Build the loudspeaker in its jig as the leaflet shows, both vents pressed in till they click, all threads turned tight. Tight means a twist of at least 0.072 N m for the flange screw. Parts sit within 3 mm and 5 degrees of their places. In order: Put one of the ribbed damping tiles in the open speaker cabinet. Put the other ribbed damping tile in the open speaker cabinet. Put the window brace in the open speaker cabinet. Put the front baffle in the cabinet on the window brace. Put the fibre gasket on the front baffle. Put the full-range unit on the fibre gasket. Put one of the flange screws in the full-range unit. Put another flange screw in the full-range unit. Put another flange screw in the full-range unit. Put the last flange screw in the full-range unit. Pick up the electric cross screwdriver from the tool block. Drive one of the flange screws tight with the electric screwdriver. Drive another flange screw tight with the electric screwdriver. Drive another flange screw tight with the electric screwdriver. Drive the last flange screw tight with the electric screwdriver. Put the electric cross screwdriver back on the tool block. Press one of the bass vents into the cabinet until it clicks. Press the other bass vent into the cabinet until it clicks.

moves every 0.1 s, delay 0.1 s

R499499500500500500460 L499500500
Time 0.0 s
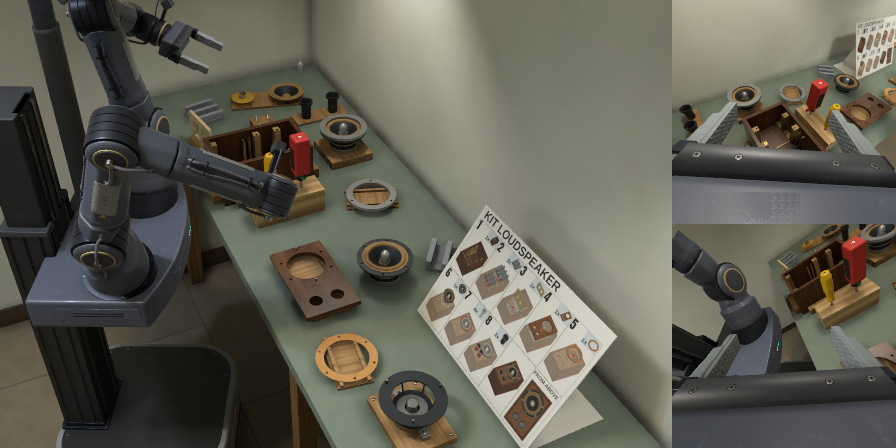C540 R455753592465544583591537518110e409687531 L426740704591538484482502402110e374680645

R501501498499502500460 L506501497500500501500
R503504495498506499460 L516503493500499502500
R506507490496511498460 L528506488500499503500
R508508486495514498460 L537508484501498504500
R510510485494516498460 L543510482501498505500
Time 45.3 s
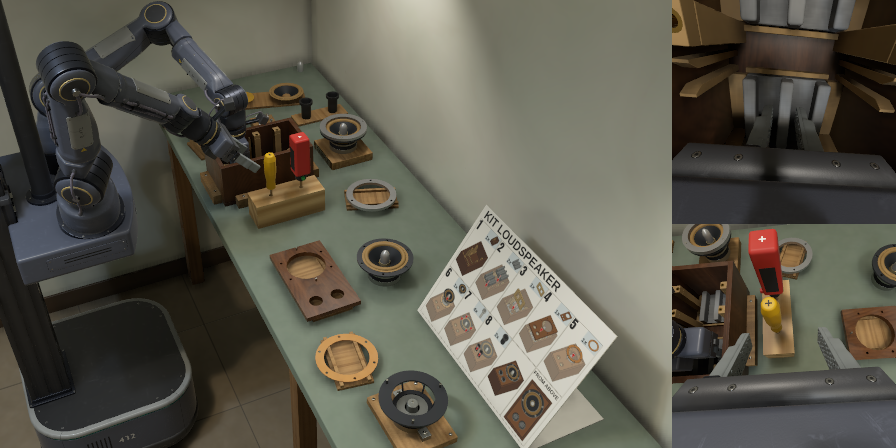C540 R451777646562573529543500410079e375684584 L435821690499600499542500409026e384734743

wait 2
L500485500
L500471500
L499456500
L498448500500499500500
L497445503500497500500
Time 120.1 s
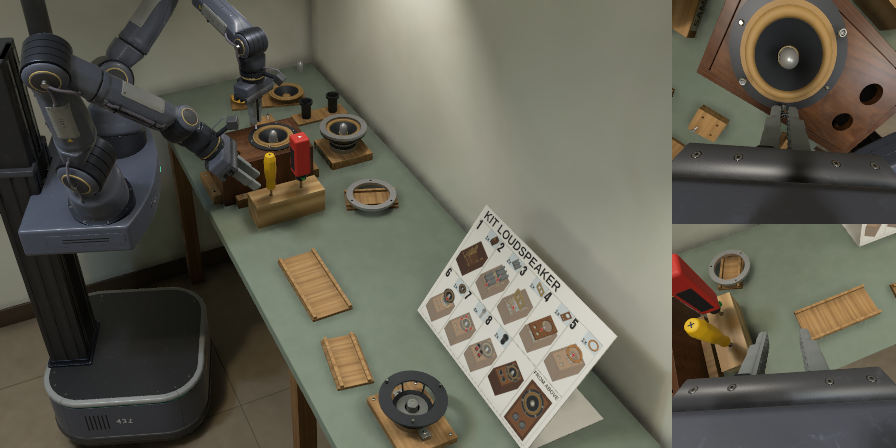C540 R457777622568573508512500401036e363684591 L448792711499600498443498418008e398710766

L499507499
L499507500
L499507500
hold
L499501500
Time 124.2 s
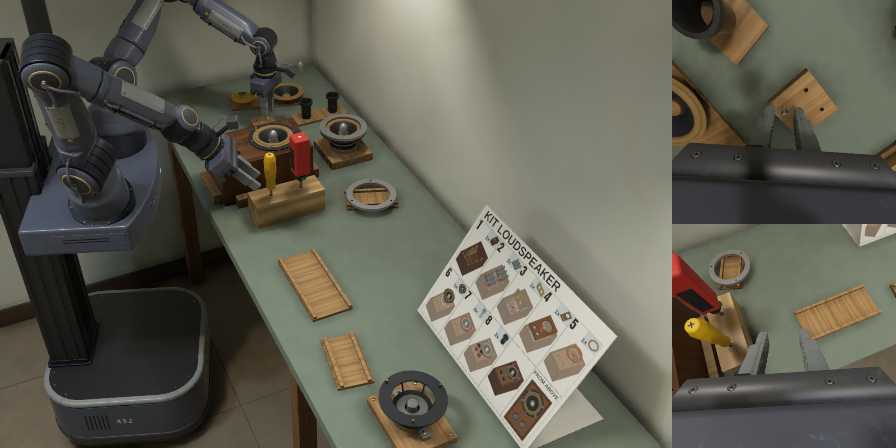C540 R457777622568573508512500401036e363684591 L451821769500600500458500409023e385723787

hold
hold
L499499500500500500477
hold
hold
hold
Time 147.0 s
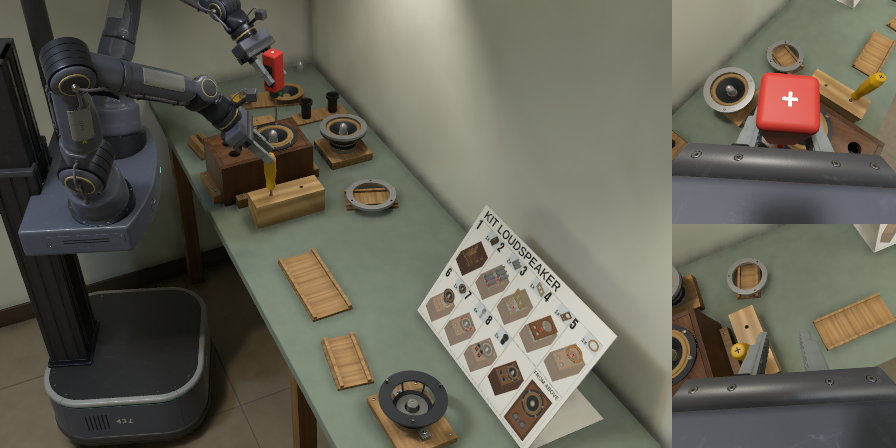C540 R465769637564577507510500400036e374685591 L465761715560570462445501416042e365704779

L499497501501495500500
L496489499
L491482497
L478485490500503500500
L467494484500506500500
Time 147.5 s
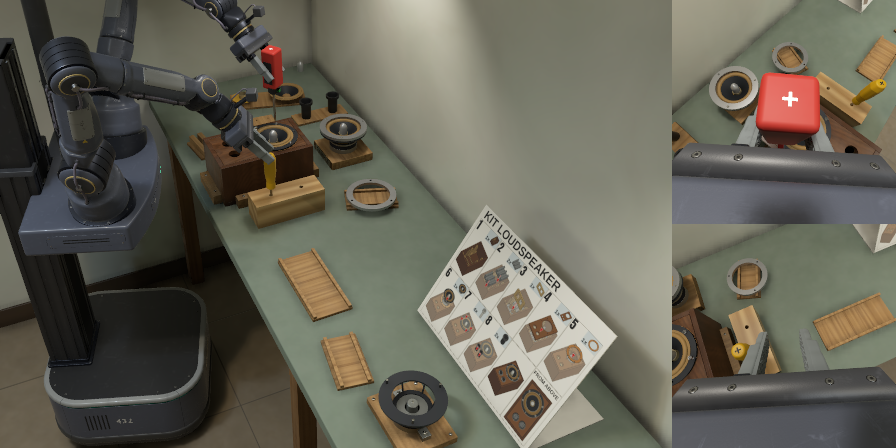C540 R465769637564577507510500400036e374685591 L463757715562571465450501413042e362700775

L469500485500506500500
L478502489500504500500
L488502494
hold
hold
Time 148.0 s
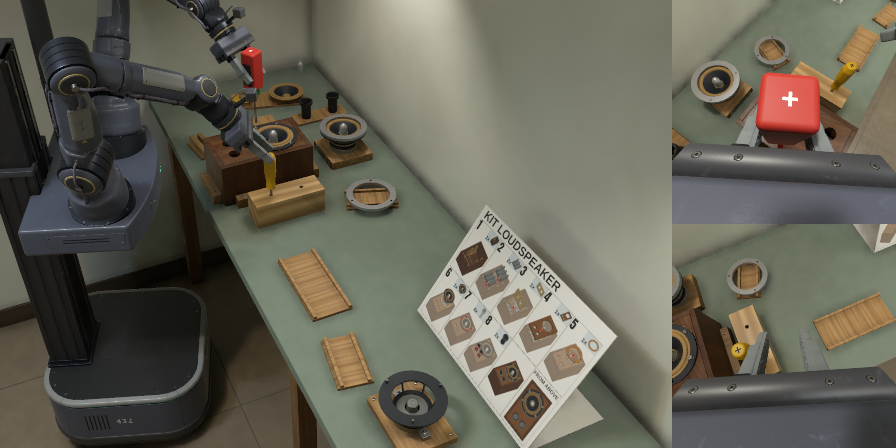C540 R465769637564577507510500400036e374685591 L451757709559571461444501417042e354699776

hold
L498502500
L498505500499501499500
L498507500
L499507500
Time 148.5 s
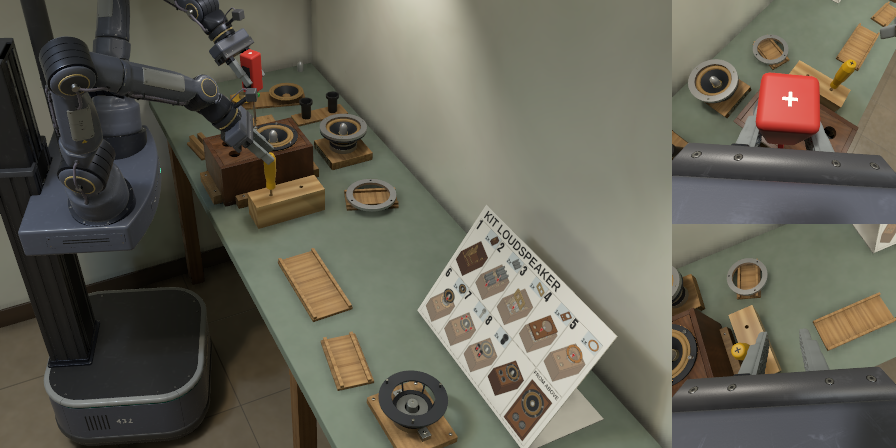C540 R465769637564577507510500400036e374685591 L451759709559570460443501418042e354700777

L499507499
L499508500
hold
hold
hold
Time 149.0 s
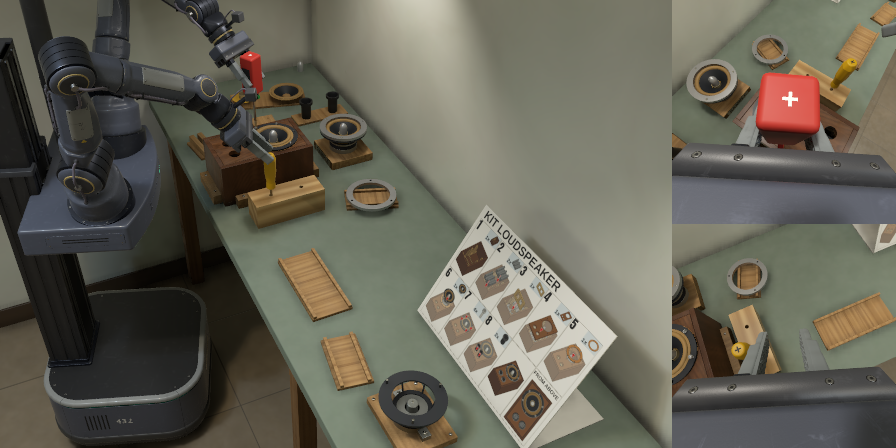C540 R464769637564576507510500400036e374685591 L451760708559570460443501418042e355700777

hold
hold
L499509501
L499508501
hold
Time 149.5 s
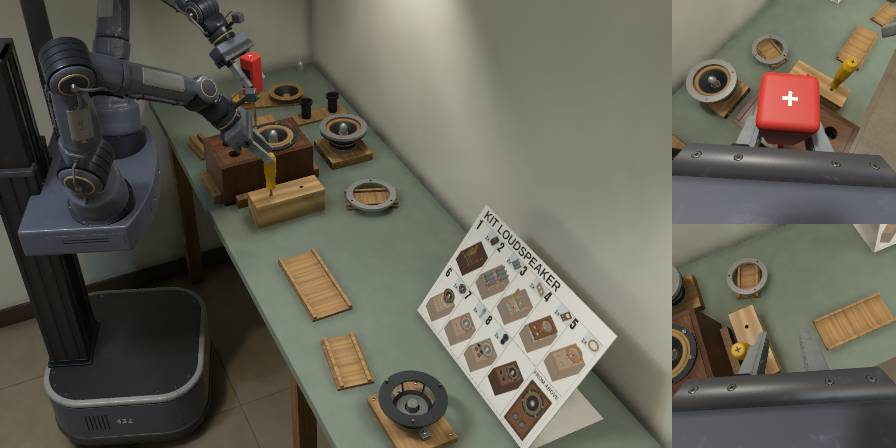C540 R464769637564576507510500400036e374685591 L451760708559570459443501418042e355700777

hold
hold
L499509501
hold
hold
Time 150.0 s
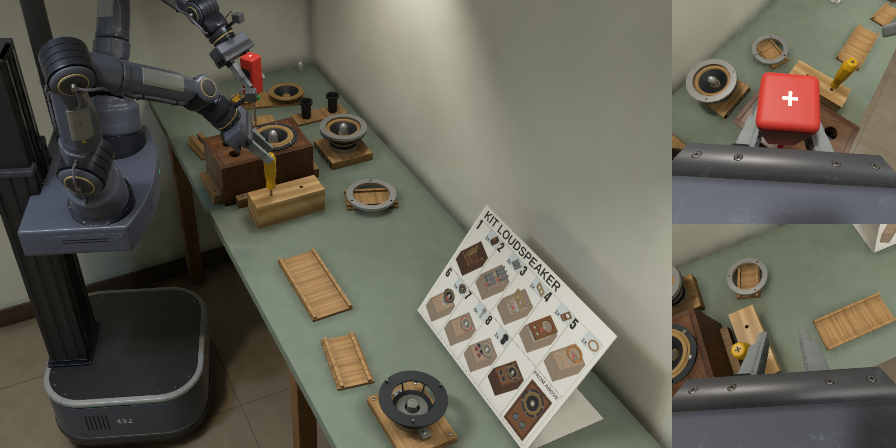C540 R464769637564576507510500400036e374685591 L451760708559570459443501418042e355700777

L499509501
hold
hold
hold
hold
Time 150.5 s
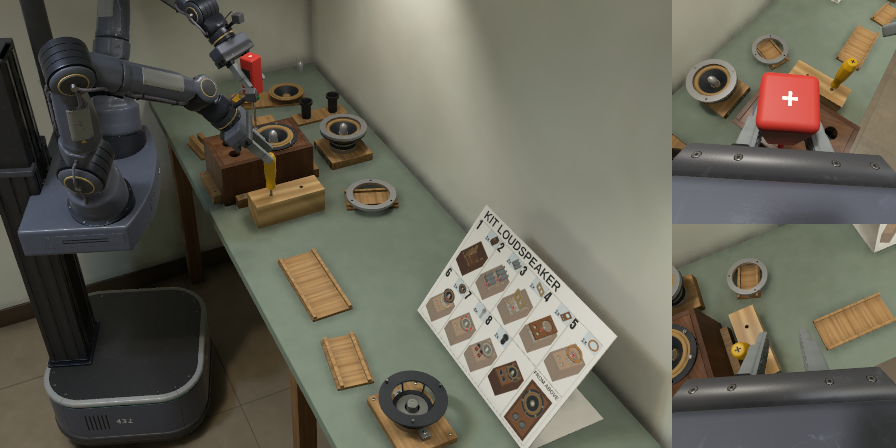C540 R464769637564576507510500400036e374685591 L451760708559570459443501418042e355700777

hold
hold
hold
hold
hold
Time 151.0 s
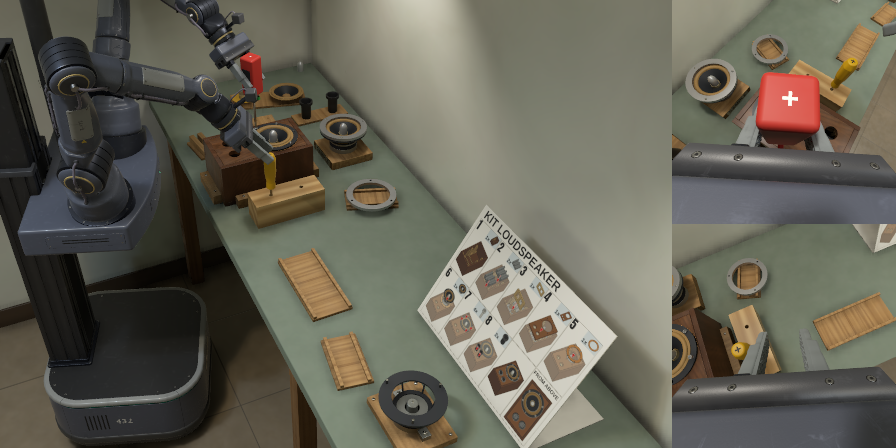C540 R465769637564576507510500400036e374685591 L451761708559570459443501418042e355700777

hold
hold
hold
hold
hold
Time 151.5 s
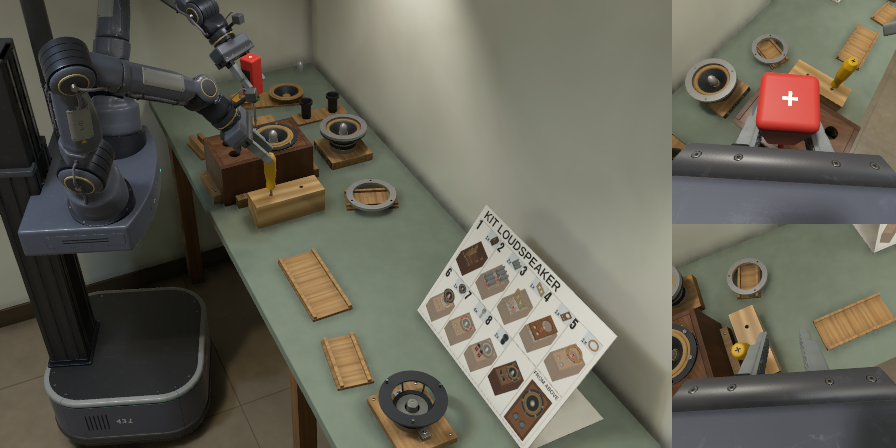C540 R465769637564576507510500400036e374685591 L451761708559570459443501418042e355700777

hold
hold
hold
hold
hold
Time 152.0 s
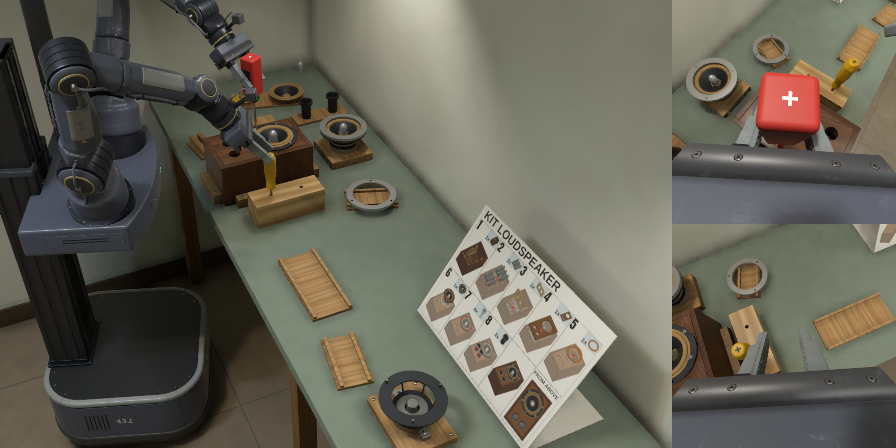C540 R465769637564576507510500400036e374685591 L451761709560570460444500417042e355700776

hold
L499506500
L499503500
L499500500501501501500
L499499500501499500500
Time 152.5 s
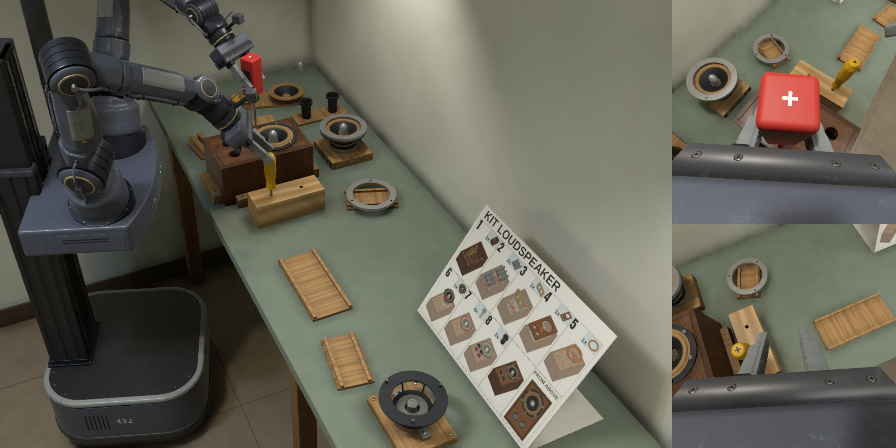C540 R465769637564577507510500400036e374685591 L451761709560570460444500417042e355699776

L499499501501496500500
L499499501501495500500
L499497500501495500500
L500489497e496489487
L502482493e500492490
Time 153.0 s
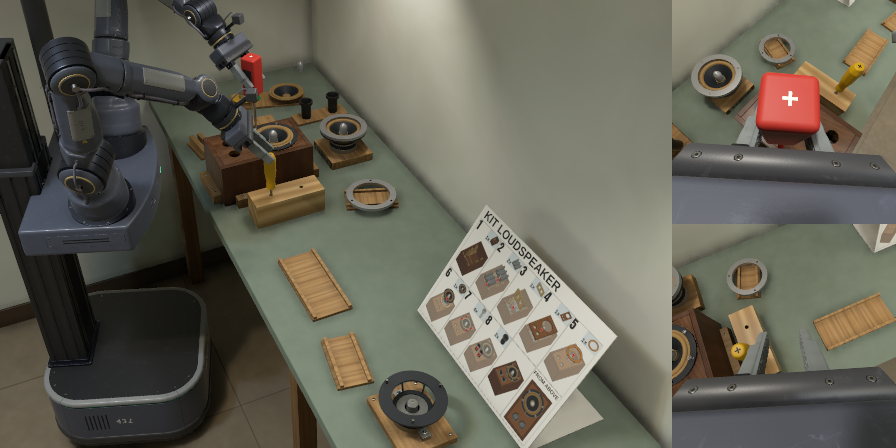C540 R465769637564577506510500400036e374685591 L451759708562570465450501414042e353695770

L506486483501501500500e512494492
L511493473500503500500e527499495
L515497466500504499500e539506500
L516499461500504500500e546509500
L515499461499504500500e545508495
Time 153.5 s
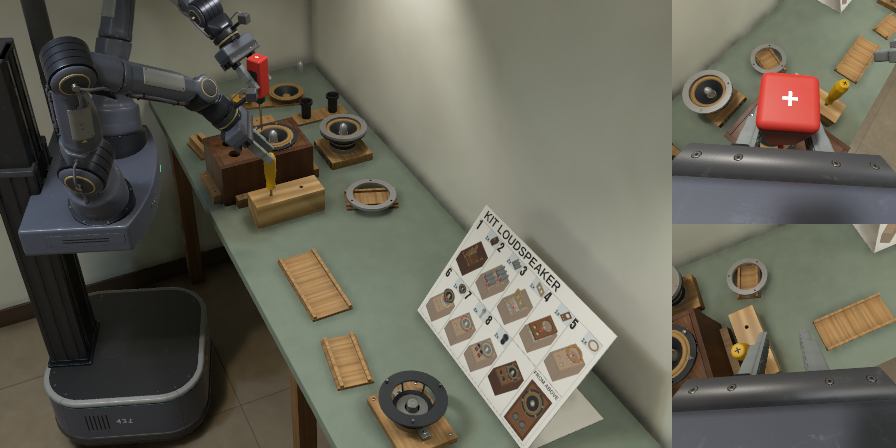C540 R465769637564577506510500400036e374685591 L457756697560571463446501416042e362694769

L512500468499503499500e535506492
L507502480500502499500e522504494
L502500491e510502497
Le503501499
hold
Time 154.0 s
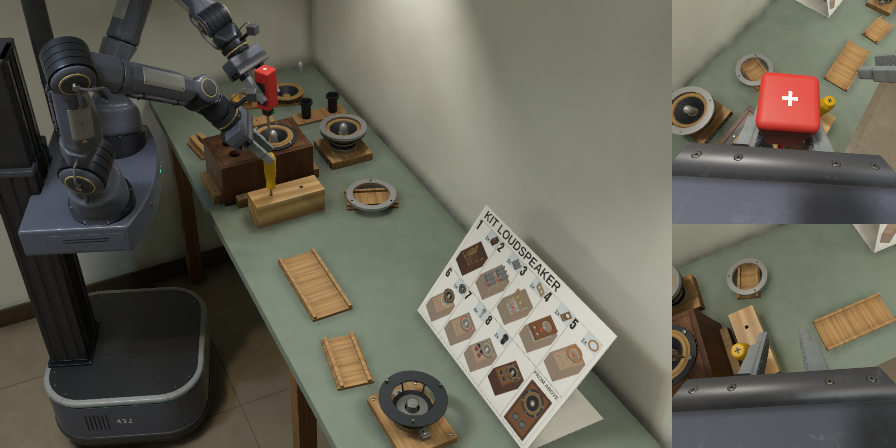C540 R465769637564577507510500400036e374685591 L462757685559570460443501418042e378697766

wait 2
L498502499
L498506499499501499500
L498508500
L498507501
L498506500
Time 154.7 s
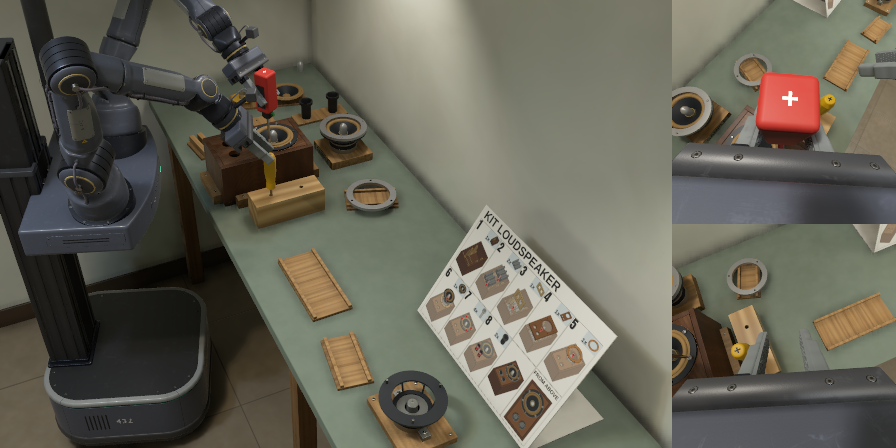C540 R465769637564577507510500400036e374685591 L462759685559570459442501418042e378697766

L499507500
hold
L500508501
hold
hold
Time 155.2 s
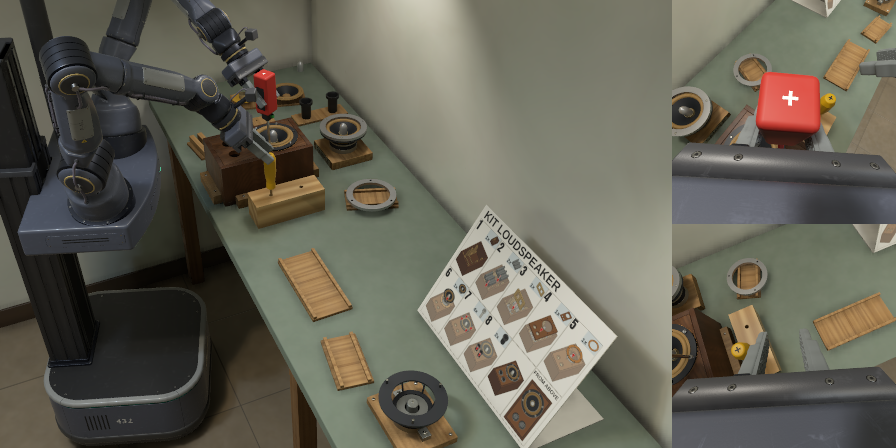C540 R465769637564576507510500400036e374685591 L462760684559569459442501418042e379697766

hold
hold
hold
hold
L499507501
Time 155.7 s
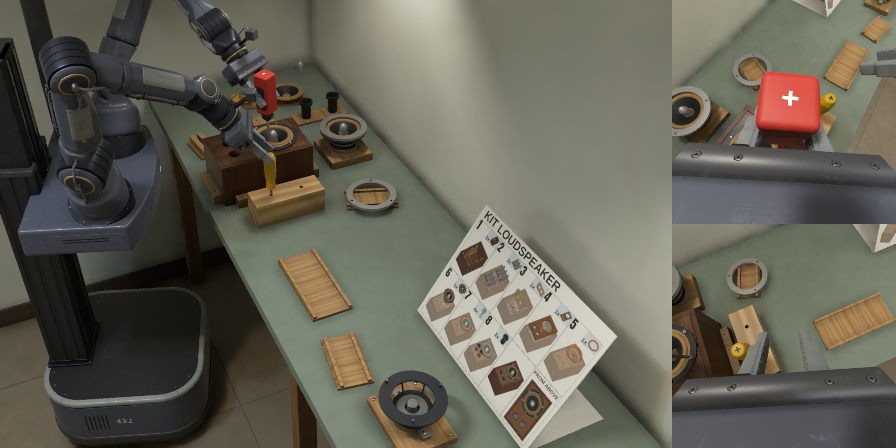C540 R465769637564576507510500400036e374685591 L462760685559569459442501418042e379697766

L499508501
hold
L500508501
hold
L500508501
